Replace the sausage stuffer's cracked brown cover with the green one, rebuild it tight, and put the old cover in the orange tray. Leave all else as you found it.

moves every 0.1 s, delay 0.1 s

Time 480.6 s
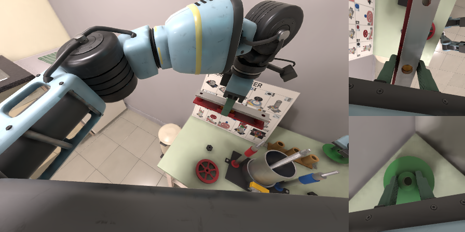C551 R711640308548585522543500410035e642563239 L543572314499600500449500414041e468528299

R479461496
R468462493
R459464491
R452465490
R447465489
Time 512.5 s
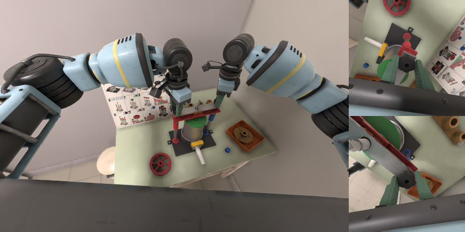C551 R548591342500600500538500592032e603553291 L502590328499600500455500589032e429541306

R500495500 L500496500
hold
hold
R500495500500500501512 L501496500500500499513
hold
R500497499499500500500
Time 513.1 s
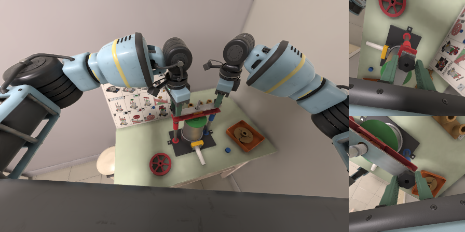C551 R548589342499600501542500591044e603552290 L502589328500600500460500591045e428540306

hold
R500502500499496500500 L499502500500496500500
R500501500500477500500 L500501499500477500500
R500501500500456500500e500496500 L500501499499456500500
R500501500500446500500 L500500500499446500500
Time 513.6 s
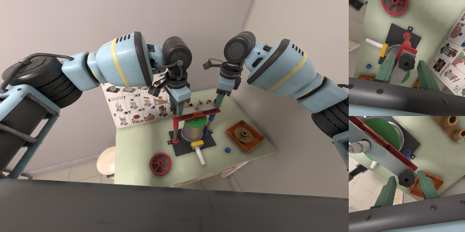C551 R548589342500600499529501596044e603553291 L502590328500600500447500585045e428540306

R500501500500443501500 L500501500499443501500
R500501500500443501500e502497500 L500501500499443501500
R500500500500444500500 L500500500500444500500
R500500500500444500500 L500500500500444500500
R499500500500444501500 L500500500500444500500
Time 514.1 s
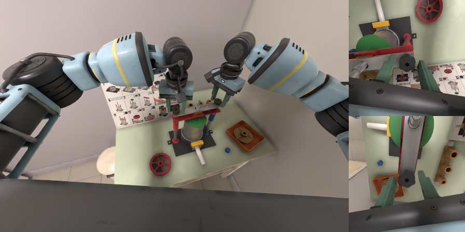C551 R548590342500600499433500575044e603551291 L502590328500600500400500499045e428540306

R500500500500443501500e501496499 L500501500500443500500e500496499
R501501500501443500500 L500501500500443500500
R500500500501443500500 L500500500499443500500
R500502499500443500500 L500502500499444500500
R500500500500444500500e501496500 L500500501500444501500
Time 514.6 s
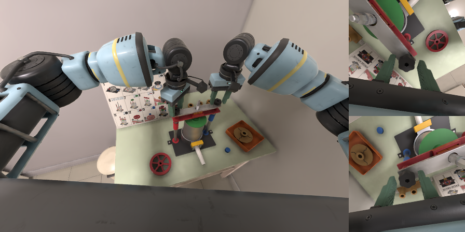C551 R548590342500600500405500470044e604550291 L502591328500600500460500408045e428540306

R500500500500444500500 L500500500500444501500
R500500500500443501500 L500500500500443500500
R500500500500444501500 L500501500500444500500
R500500500500444500500e501497500 L500501500500444500500e499496500
R500501500500443500500 L500500500500443500500
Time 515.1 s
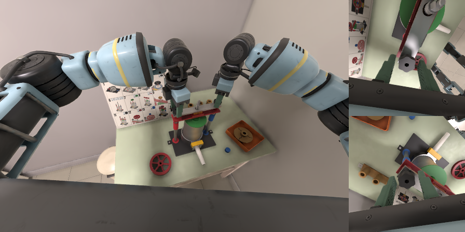C551 R548590342499600499468499405044e604549290 L502591328500600500550500413045e428539306

R500500500500443500500 L500500500499443500500
R500500500501444501500 L500500500499444500500
R500500500501444501500e502496499 L500501500500444500500
R501501500500443500500 L500500500500443500500
R500500500500443500500 L500500500500443500500
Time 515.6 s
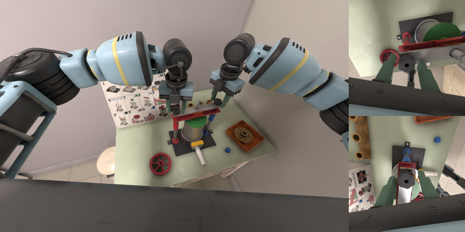C551 R548590342499600500573500432044e604547290 L502591328500600500599500510045e428537306

R499501500500444500500 L500501500499444501500
R500500500500443501500 L500501500499444501500
R501501500500444501500e501497499 L500500500500444500500
R501501500501443500500 L500500500500443500500
R500500500501447500460 L500500500500447500460
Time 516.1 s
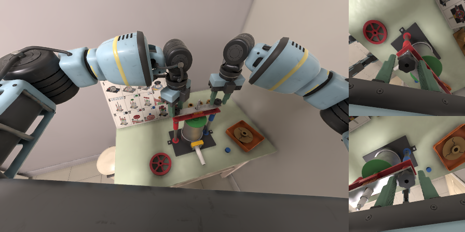C551 R548591342500600499596501529044e604547290 L502591328500600500541500591045e428536306

R499501500500467500460 L500502499499467500460
R500500501500487501460 L500500500500487500463
R500499500500498501490
R500499500500504500490 L500500500500504500500
R500499500500524500490 L500500500500523500500
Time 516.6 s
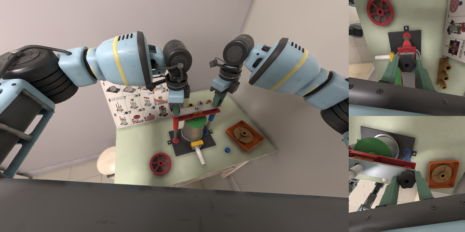C551 R548591342500600500577500564032e604548290 L502591328500600500503500600032e428536306

R500499500500545500500e500498500 L500500500500544500500e500499500
R500499500500554500500 L500500500500555500500
R500499501500556500500 L500500500500556500500
R500499501500556500500 L500500500500556500500
R500499501500557499500e499499501 L500500500500557499500
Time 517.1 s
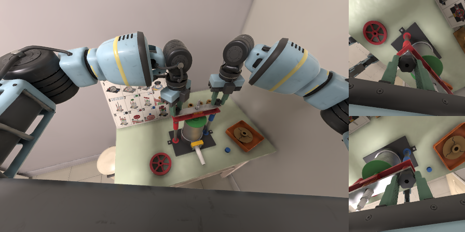C551 R548591342499600500599500485032e604549290 L502591328500600500577500564032e429537306

R501499500500557499500 L500500500500557499500
R501499500500557500500 L500500500501557499500
R501499500499556499500 L500500500501556499500
R501499500499557499500e499498501 L501500500500556499500
R501499500499557500500 L501500500500556499500
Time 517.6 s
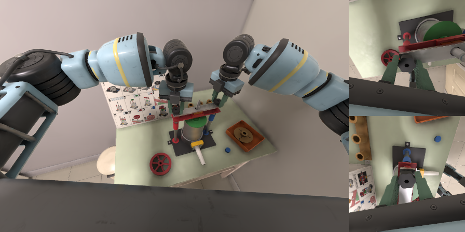C551 R548591342499600500546500411032e604549290 L502591328499600500597501476032e428538306

R501499500499556500500 L501500500500557499500e497499499
R501499500499556499500 L501500500500557499500
R501499499499557500500 L501500500500556499500
R501499499499557500500 L500499500500557498500
R501499499498556500500e499499501 L500499500500557498500
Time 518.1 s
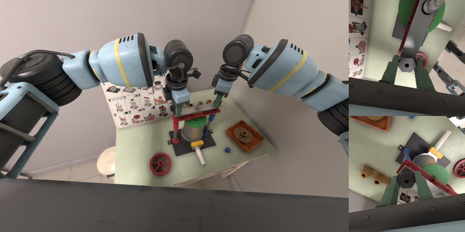C551 R548591342500600501438500421032e604550290 L502591328499600500518500402032e429539306

R501499499499557500500 L501499499500557499500
R501499499499557500500 L501499499500556500500
R501498499499557500500 L501499499500557500500
R500498499499557500500e499501500 L500499500500558500500
R500498499499556500500 L500499499500557500500
